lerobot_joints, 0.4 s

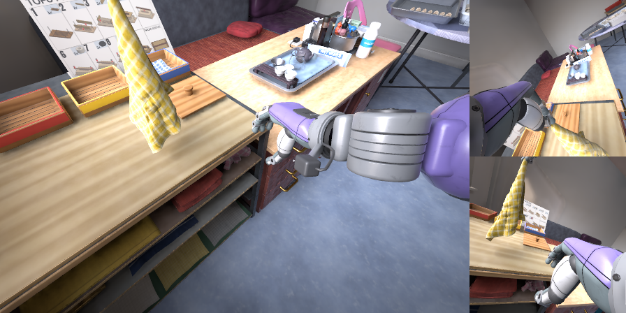R joints 122 58 -99 138 26 -54 87, 487 -61 132, 24 31 -92, 90 28 33, 60, tips 15 10 124, 21 84 126, 4 85 126, -12 85 121. L joints 121 40 -39 102 62 -103 34, 575 180 377, 17 -4 -99, -97 19 -17, 0, tips 11 -45 123, 20 -42 122, 3 -50 126, -12 -47 122. Torso joints 298. Base. Head 0 50. Camera 196 0 435, 64 0 -77, 0 -100 0
{"right_j1.pos": 121.7, "right_j2.pos": 57.9, "right_j3.pos": -99.0, "right_j4.pos": 138.1, "right_j5.pos": 26.0, "right_j6.pos": -54.3, "right_j7.pos": 87.4, "right_grip.pos": 62, "right_thumb_x.pos": 14.8, "right_thumb_y.pos": 9.8, "right_thumb_z.pos": 124.2, "right_index_x.pos": 21.1, "right_index_y.pos": 84.2, "right_index_z.pos": 125.6, "right_middle_x.pos": 3.9, "right_middle_y.pos": 84.7, "right_middle_z.pos": 125.6, "right_ring_x.pos": -12.1, "right_ring_y.pos": 84.6, "right_ring_z.pos": 121.4, "left_j1.pos": 121.1, "left_j2.pos": 40.0, "left_j3.pos": -38.6, "left_j4.pos": 102.0, "left_j5.pos": 62.5, "left_j6.pos": -103.3, "left_j7.pos": 33.8, "left_grip.pos": 0, "left_thumb_x.pos": 10.9, "left_thumb_y.pos": -44.7, "left_thumb_z.pos": 123.3, "left_index_x.pos": 20.4, "left_index_y.pos": -41.7, "left_index_z.pos": 122.4, "left_middle_x.pos": 2.6, "left_middle_y.pos": -49.7, "left_middle_z.pos": 126.2, "left_ring_x.pos": -12.5, "left_ring_y.pos": -46.9, "left_ring_z.pos": 121.8, "t1.pos": 298.4, "forward.pos": 0.0, "left.pos": 0.0, "turn_left.pos": 0.0, "pan.pos": 0.1, "tilt.pos": 50.0}

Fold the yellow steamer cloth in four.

{"right_j1.pos": 121.7, "right_j2.pos": 57.8, "right_j3.pos": -99.0, "right_j4.pos": 138.1, "right_j5.pos": 26.0, "right_j6.pos": -54.4, "right_j7.pos": 87.4, "right_grip.pos": 62, "right_thumb_x.pos": 14.9, "right_thumb_y.pos": 9.5, "right_thumb_z.pos": 124.2, "right_index_x.pos": 21.1, "right_index_y.pos": 84.4, "right_index_z.pos": 125.6, "right_middle_x.pos": 3.9, "right_middle_y.pos": 84.9, "right_middle_z.pos": 125.7, "right_ring_x.pos": -12.1, "right_ring_y.pos": 84.8, "right_ring_z.pos": 121.4, "left_j1.pos": 121.1, "left_j2.pos": 40.0, "left_j3.pos": -38.6, "left_j4.pos": 102.0, "left_j5.pos": 62.5, "left_j6.pos": -103.3, "left_j7.pos": 33.7, "left_grip.pos": 0, "left_thumb_x.pos": 21.3, "left_thumb_y.pos": -83.4, "left_thumb_z.pos": 99.1, "left_index_x.pos": 17.9, "left_index_y.pos": -23.7, "left_index_z.pos": 111.6, "left_middle_x.pos": 5.8, "left_middle_y.pos": -34.6, "left_middle_z.pos": 117.8, "left_ring_x.pos": -12.4, "left_ring_y.pos": -47.1, "left_ring_z.pos": 121.7, "t1.pos": 298.4, "forward.pos": 0.0, "left.pos": -0.1, "turn_left.pos": 0.0, "pan.pos": 0.0, "tilt.pos": 50.0}
